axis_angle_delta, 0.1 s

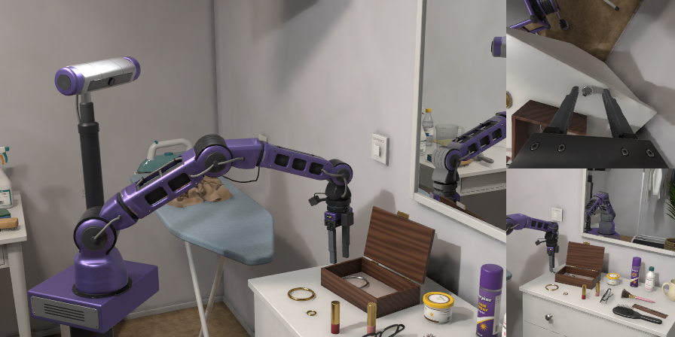R 571 357 28, 4 -1 -100, 36 93 0, 46. Camera 1041 -1294 745, -39 88 -26, 92 40 -2

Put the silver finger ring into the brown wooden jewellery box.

position: -0.1 -0.1 -0.2
